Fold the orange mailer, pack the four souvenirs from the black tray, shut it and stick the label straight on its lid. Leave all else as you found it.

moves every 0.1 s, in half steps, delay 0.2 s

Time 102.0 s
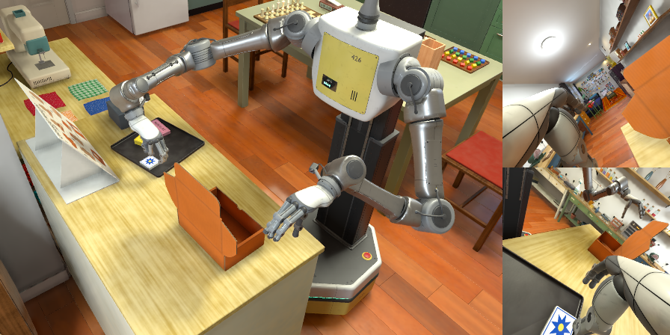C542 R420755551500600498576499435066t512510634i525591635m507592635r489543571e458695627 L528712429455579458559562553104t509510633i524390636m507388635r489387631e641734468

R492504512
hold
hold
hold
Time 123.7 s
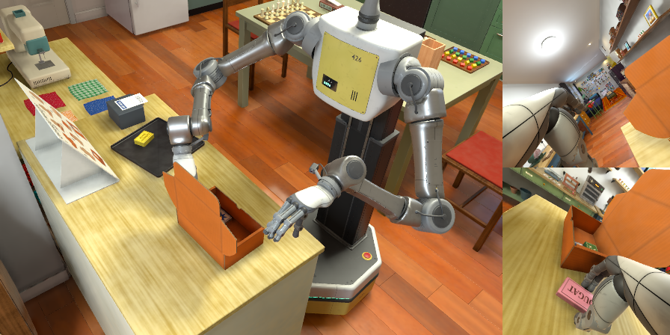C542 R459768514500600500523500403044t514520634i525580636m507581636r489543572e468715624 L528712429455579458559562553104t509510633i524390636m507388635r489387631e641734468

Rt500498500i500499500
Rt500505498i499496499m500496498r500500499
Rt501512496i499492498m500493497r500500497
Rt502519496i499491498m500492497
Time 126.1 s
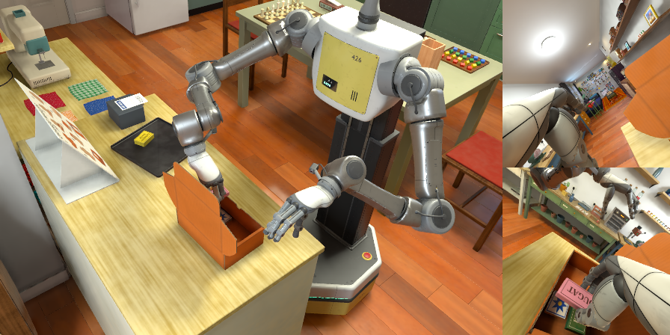C542 R481742486500600501559500419032t514525634i526573636m506573635r489547560e464702594 L528712429455579458559561553104t509510633i524390636m507388635r489387631e641734468

R546522452497490500500t500518495
R525514477t500518495
R507502497t500518495
Rt500518496
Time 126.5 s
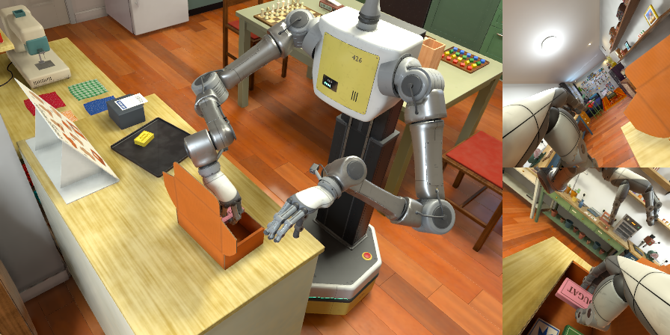C542 R493747472500600500568500426031t514526634i526573636m507573635r489547560e472703576 L528712428455579459559561553104t509510633i524390636m507388635r489387631e641734468

Rt500518496
Rt500518496
R501498502t500518495
R501516502t500518495
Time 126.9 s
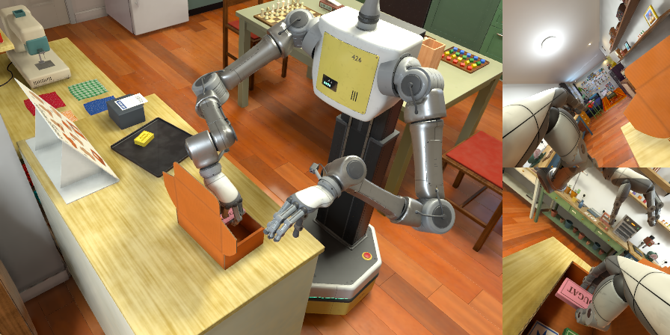C542 R493747473500600500568500426032t514525634i526573636m507573635r489547560e472703576 L528712429455579458559562553104t509510633i524390636m507388635r489387631e641734468

R500548503t500518495
R500572503t500518495
R501576502t500518495
R500564503t500518496
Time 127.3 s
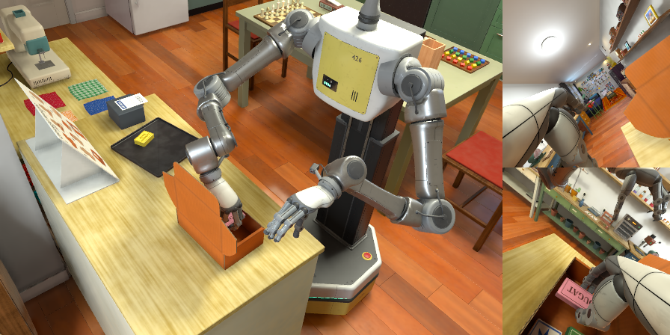C542 R493754472500600500567500426031t514525634i526573636m507573635r489547560e474706576 L528712429455579459559562553104t509510633i524390636m507388635r489387631e641734468

R500544503t500518496
R501526504t500509499i499495499m500496499
R501510504t500500499i500501500m500500501
Rt500500499m500501500
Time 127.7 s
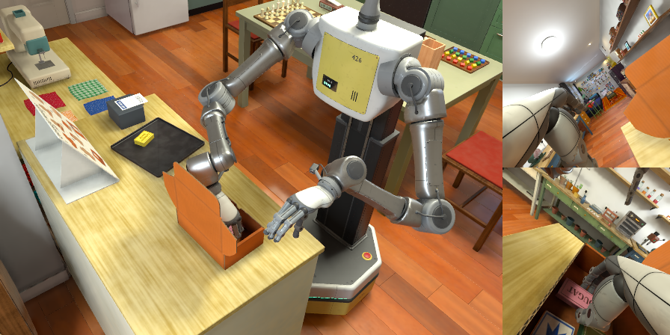C542 R493767472500600500567500426032t514525634i526573636m507573635r489547560e477712576 L528712429455579459559561553104t509510633i524390636m507388635r489387631e641734468

Rt500500499i500501500
Ri500501500m500501499
Rt500499500i500501500m500501500
Rt499496501i500506500m500506500
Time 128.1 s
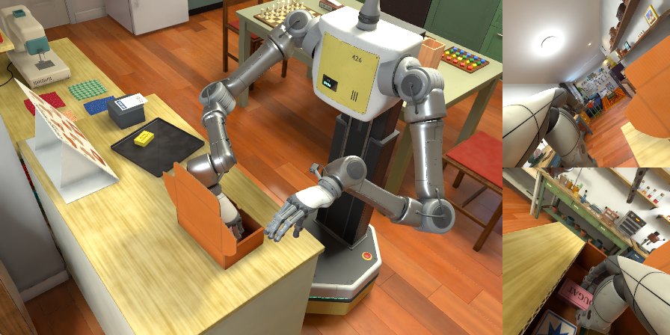C542 R493768472500600500567500426036t514523633i526574636m507575636r489547560e478712576 L528712429455579459559562553104t509510633i524390636m507388635r489387631e641734468

Rt499495501i500509500m500506500r500498505
Rt499497501i500506500
Rt500500501i500502500r500499506
Rt500502500i500499500r500499506
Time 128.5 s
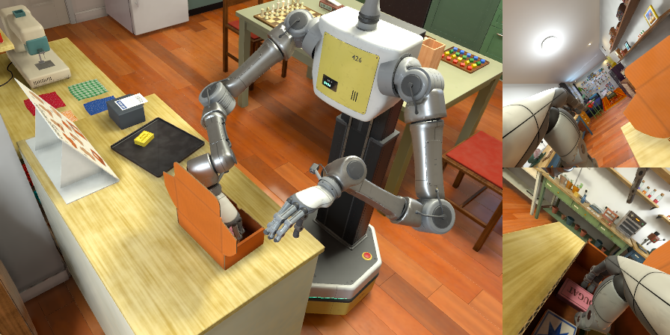C542 R493768472500600500567500426046t513519634i526582636m507581635r489546563e478712576 L528712429455579459559562553104t509510633i524390636m507388635r489387631e641734468

Rr500499505
Rr500499504
Rr500499502
hold
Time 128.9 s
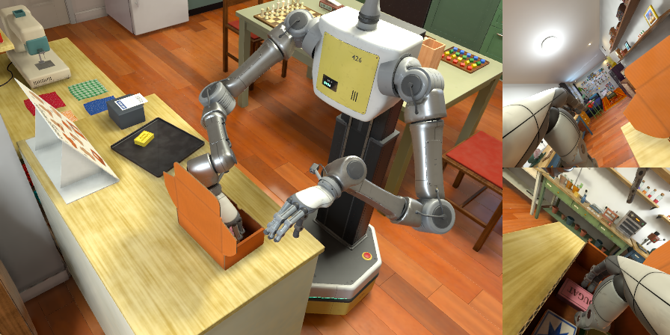C542 R493768472500600500567500426045t514520634i526582636m507581635r489544570e478712576 L528712429455579459559562553104t509510633i524390636m507388635r489387631e641734468

hold
R501458504e486476496
R499416506t500499500i500501500m500501500
R495394507500502500500t499495500i500504500m500505500
R490398516500506500500t499492500i500508500m500508500
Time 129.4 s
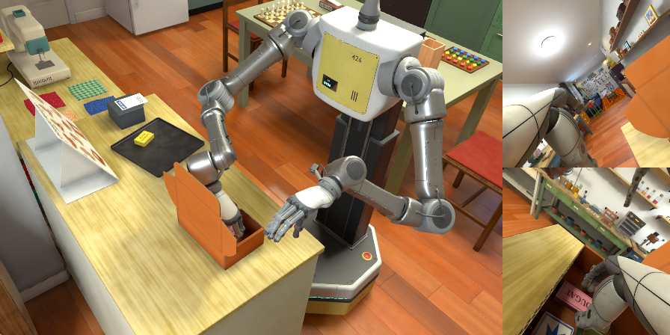C542 R493759472500600499567500426045t514520634i526582636m507582635r489543571e475708577 L528712429455579459559562553104t509510633i524390636m507388635r489387631e641734468

R469424538500514500500t498490500i500510500m500510500
R445454563502520499500t498489500i500511500m500510500
R431478577502524499500t498489500i500511500m500511500
R427492582500524500500
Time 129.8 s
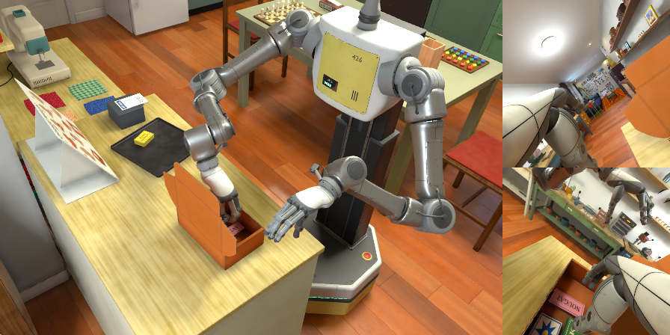C542 R488744478500600499562500421064t512511634i526591636m507591635r489543571e470703581 L529712428454579459559562553104t509510633i524390636m507388635r489387631e641734468

R429498581500524500500
R429500581502524499500
R429500581502524499500
R430500582500524500500
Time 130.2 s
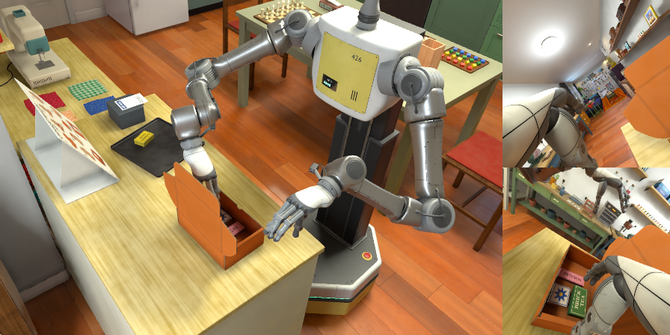C542 R472742495500600499546500411082t511502634i526600636m507600635r489543571e463703600 L528712429454579459559562553104t509510633i524390636m507388635r489387631e641734468

R432502584500524500500
R433504585500524500500
R434506584501524502500
R437508584503522500500
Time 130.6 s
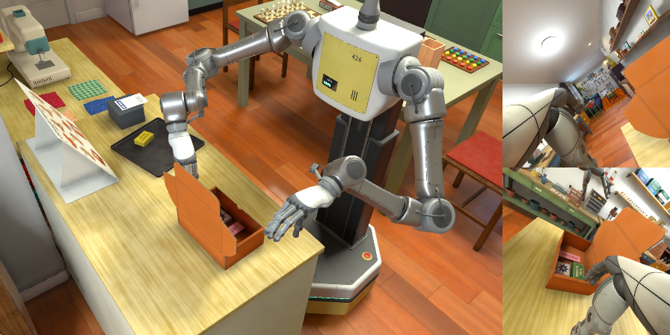C542 R457742512500600499529499404082t511502634i526600636m507600635r489543571e461702620 L528712429454579459559562553104t509510633i524390636m507388635r489387631e641734468

R437510584502524499500
R438510586500524500500
R440512588501524502500
R441514589501524502500
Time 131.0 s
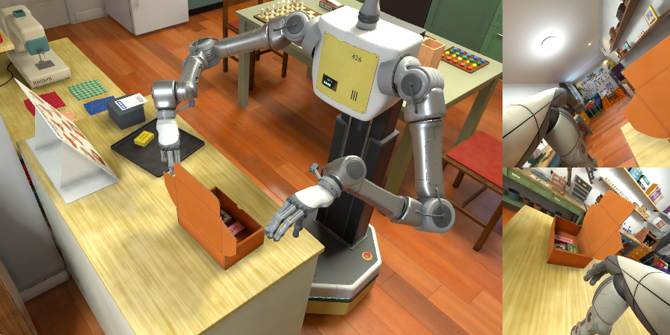C542 R443745531501600500512500401082t511502634i526600636m507600635r489543571e462700637 L528712429455579459559562553104t509510633i524390636m507388635r489387631e641734468

R442514588500524500500
R444516587500524500500
R444516587501524502500
R444516589501524502500
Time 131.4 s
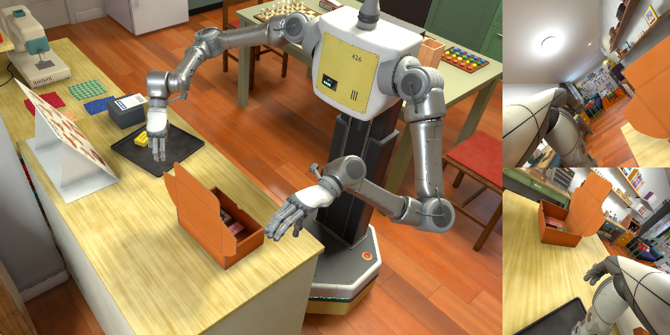C542 R428748552500600500491500400082t511502634i526600636m507600635r489543571e466696657 L528712429455579459559562553104t509510633i524390636m507388635r489387631e641734468

R444516589500524500500e514476546
R445516588500524500500e514478540
R446516585501522502500
R449514583501522502500
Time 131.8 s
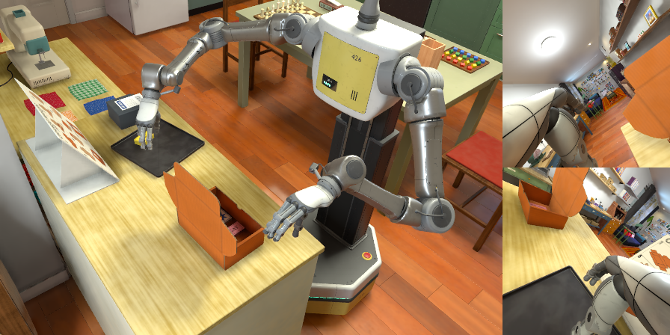C542 R417752569500600499476500403082t511502634i526600636m507600635r489543571e469692665 L528712429455579458559562553104t509510633i524390636m507388635r489387631e641734468

R454512573501520502500
R464508557501516502500
R482504532
R496500511500504500500
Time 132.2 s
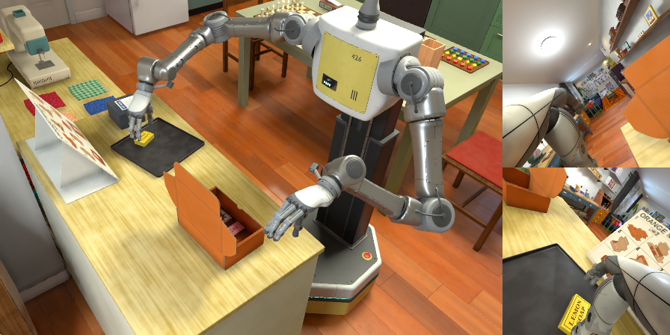C542 R405756587500600500460500408082t511502634i526600636m507600635r489543571e473689673 L528712429455579458559562553104t509510633i524390636m507388635r489387631e641734468

R503498500
hold
R504500499
R504518499501500502500
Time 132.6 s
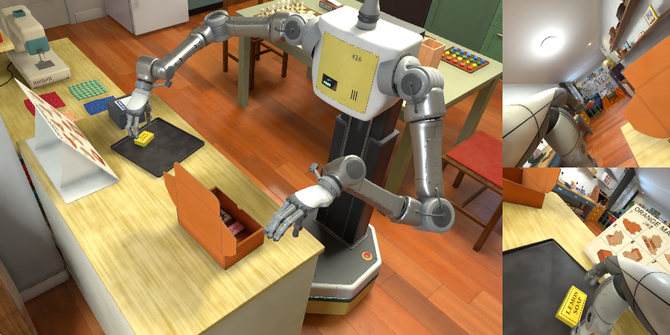C542 R404756589500600500458500409082t511502634i526600636m507600635r489543571e473689674 L528712429455579458559561553104t509510633i524390636m507388635r489387631e641734468

R507534499
R507534499
R504528499
R503524497
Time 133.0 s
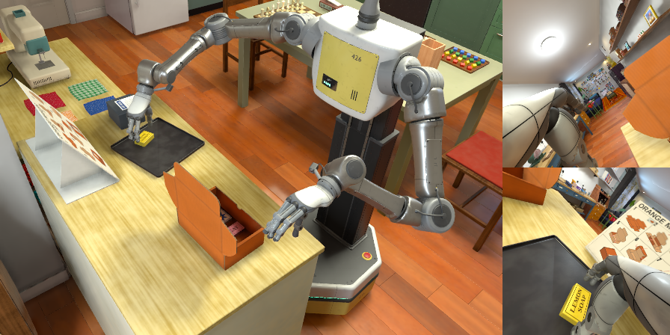C542 R404761589500600500458500409082t511502634i526600636m507600635r489543571e474691673 L528712429455579458559562553104t509510633i524390636m507388635r489387631e641734468

R503520500t500499500m500498500
R503512500t500503500i500497500m500495500
Rt501506500i500493500m500492500
R503498500t502509500i500490500m500490500
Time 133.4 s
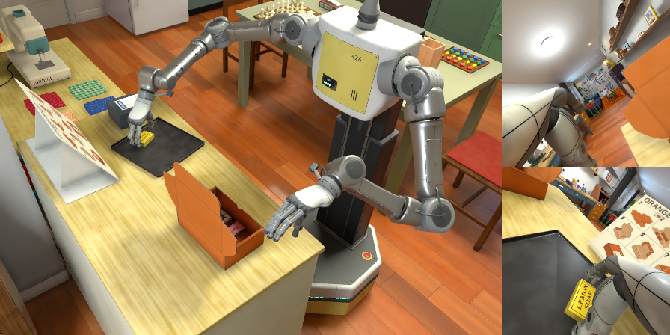C542 R404767588500600500458500409082t510501634i526600636m507599635r489543571e474695672 L528712429455579458559562553104t509510633i524390636m507388635r489387631e641734468

R503498500t502509500i500490500m500495500
Rt501508500i500497500m500495500
Rt500501500i500501500m500498500
Rt500507500i499498500m500495499r500500498
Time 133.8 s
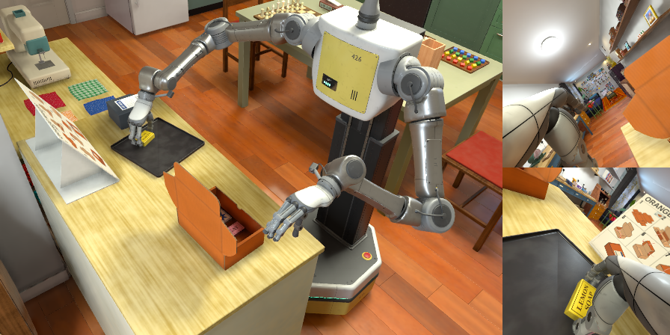C542 R404767588500600500458500409065t512509634i526590636m507591636r489543571e474695672 L528712429455579458559562553104t509510633i524390636m507388635r489387631e641734468

Rt500514499i499493499m499492498r500500497
Rt501517498i499492499m499491498r500500497
Rt501518498i500491499m500490498r500500497
R503496497t501518498m500489498r500500497
R505496496t500518499r500500497
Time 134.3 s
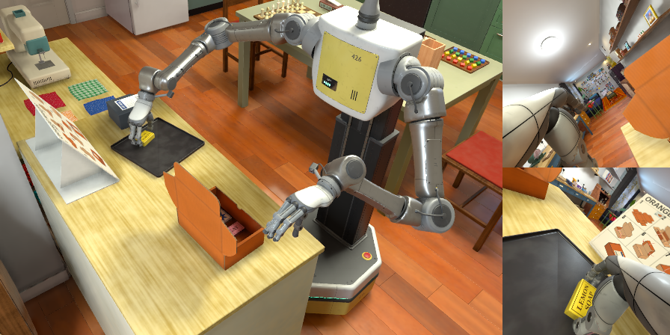C542 R404767588500600500458500409063t512510634i525590635m507590635r489543568e474695672 L528712429455579458559561553104t509510633i524390636m507388635r489387631e641734468

Rt500518499r500500497
Rt500518499r500501497
Rt500518499r500501497
Rt500518499
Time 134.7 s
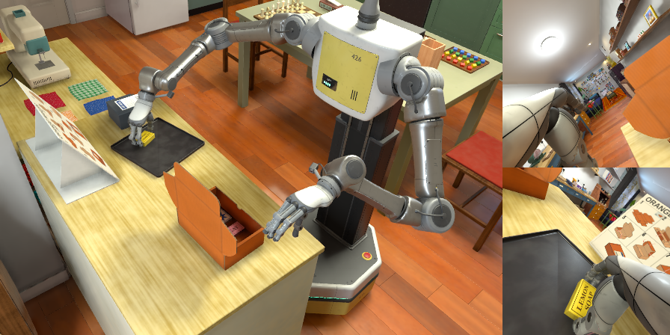C542 R405767588500600500458500409063t512510634i526589635m507589635r489544564e474696672 L528712429455579458559562553104t509510633i524390636m507388635r489387631e641734468

R503478500t500518498r500501498
R504446499t500518498
R513420487500502500500t500518498r500501499
R525410467500506500500t500518499r500502499
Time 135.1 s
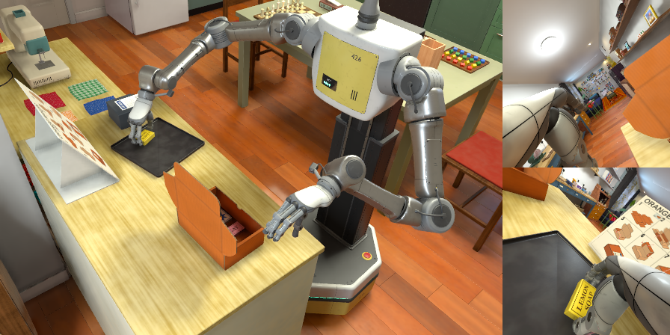C542 R405764588500600500458500409063t512510634i526589635m507589635r489545561e474695672 L528712429455579458559561553104t509510633i524390636m507388635r489387631e641734468

R540424444500508500500t500518499m500490499
R551450423500508500500t500518499
R559474411500506500500t500518498
R562486406500506500500t500518498
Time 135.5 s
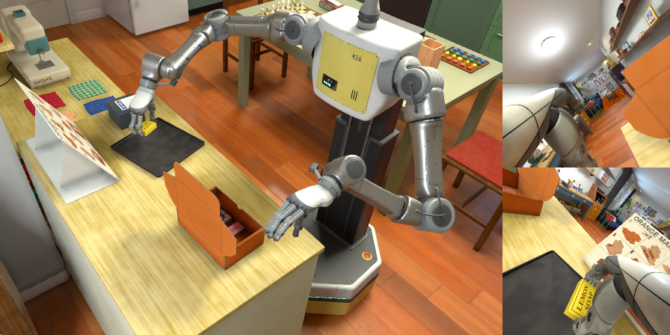C542 R411748579499600501454500411063t512510634i526589635m507589635r489547560e473688673 L528712429455579458559562553104t509510633i524390636m507388635r489387631e641734468

R565490406500508500500t500518498m499490498
R565490406500508500500t500518498
R564488407497506500500t500518498
R564488407497506500500t500518498
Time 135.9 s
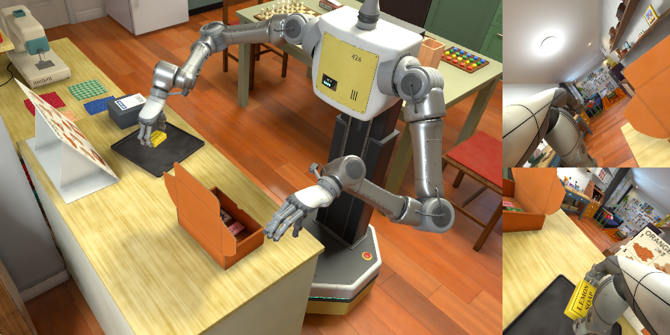C542 R424745559500600501449501414063t512510634i526589635m507589635r489547560e470696664 L528712429455579458559561553104t509510633i524390636m507388635r489387631e641734468

R564490407500508500500t500518498
R567490407500508500500t500518498
R567492407500508500500t500518499
R566492410500506500500t500518499
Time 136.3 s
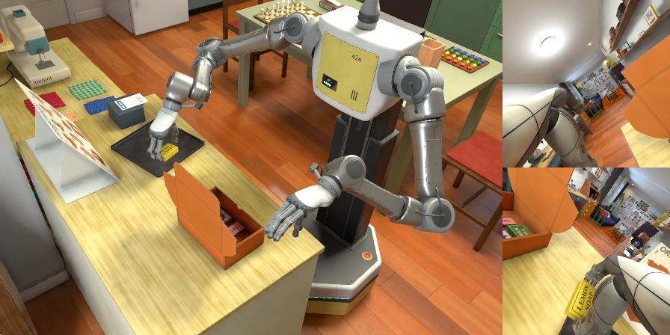C542 R437743538500600501444500417063t512510634i526589635m507589635r489547560e467706648 L528712429455579458559561553104t509510633i524390636m507388635r489387631e641734468

R567492412500506500500t500518499
R570494412498508501500t500518498
R573494412498508501500t500518498
R574496414500508500500t500518498e514516396
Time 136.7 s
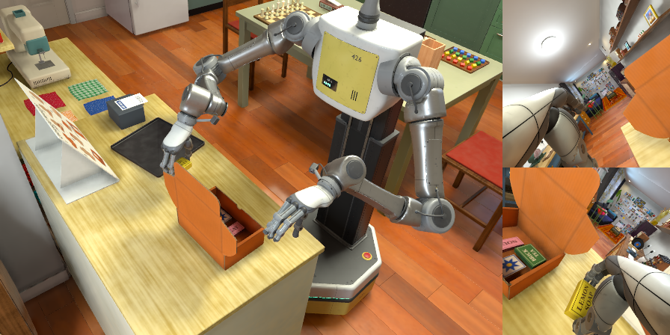C542 R453742516500600500439500421063t512510634i526589635m507589635r489547560e468715622 L528712429455579458559561553104t509510633i524390636m507388635r489387631e641734468

R574496417500506500500t500518498
R574496417500506500500t500518498
R575498418500508500500t500518499
R577498420500508500500t500518499
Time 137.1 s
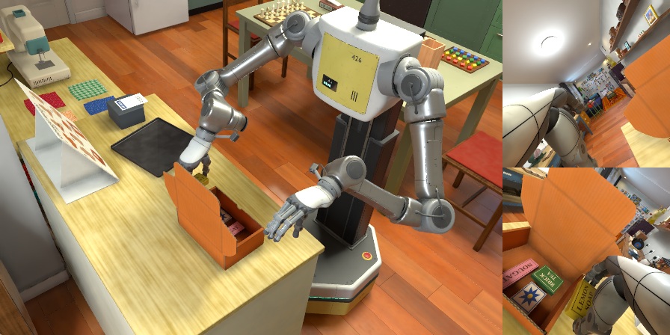C542 R467742500500600501435500424063t512510634i526589635m507589635r489547560e471718606 L528712429455579458559561553104t509510633i524390636m507388635r489387631e641734468

R577498420498508501500t500518499
R577498420498508501500t500519498e544494405
R574502420497508500500t500518498e547488408
R572508421499506498500t500518498
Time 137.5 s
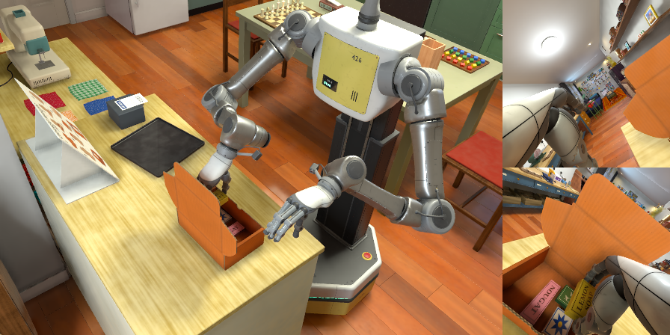C542 R483742481499600501430500428063t512510634i526589635m507589635r489547560e479720584 L528712429455579458559561553104t509510633i524390636m507388635r489387631e641734468

R564514430500506500500t500518498
R551522443498504501500t500518498
R534520462497502500500t500518498
R513510487t500518499
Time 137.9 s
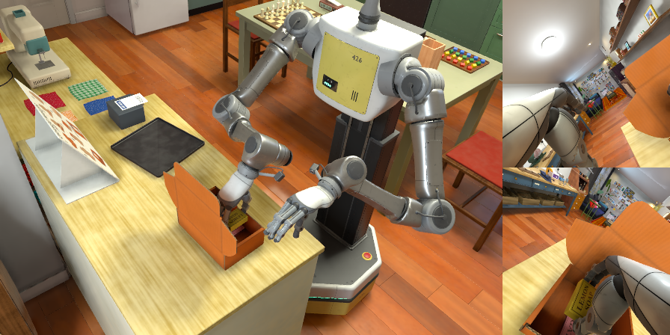C542 R498745464500600502427501432063t512510634i526589635m507589635r489547560e490718565 L528712428455579458559561553104t509510633i524390636m507388635r489387631e641734468

Rt500518499
Rt500518499
Rt500518498
Rt500518498
